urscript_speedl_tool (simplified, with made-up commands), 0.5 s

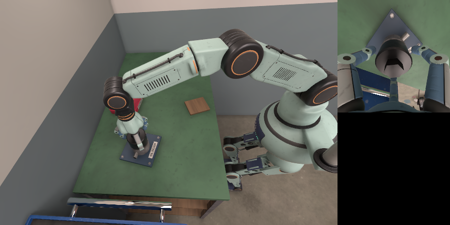R -169 565 326, 0 100 0, 100 0 -5, 88, tips 0 -52 146, 45 26 146, -45 26 146. Base. Camera 671, -5 78 62, 100 6 0

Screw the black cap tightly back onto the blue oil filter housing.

speedl(in_tool([0.000, 0.000, 0.002, 0.00, 0.00, -0.04]), a=5)
rq_move(116)
set_thumb([0.000, 0.008, 0.000])
set_index([-0.009, -0.006, 0.000])
set_middle([0.009, -0.004, 0.000])
set_base([0.000, 0.000, 0.000])
